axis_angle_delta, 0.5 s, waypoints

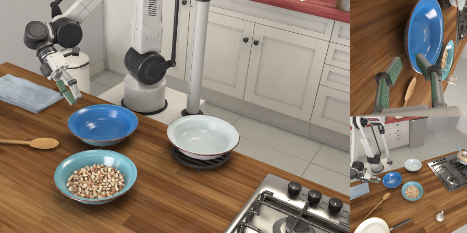R 433 6 81, 13 76 -63, 11 62 77, 30. Base. Camera 1388 941 834, -74 -43 -52, -53 84 6

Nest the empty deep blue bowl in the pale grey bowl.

position: 0.9 4.9 -4.5; rotation: -0.52 -0.85 0.03 0.1
base: 0.0 0.0 0.0
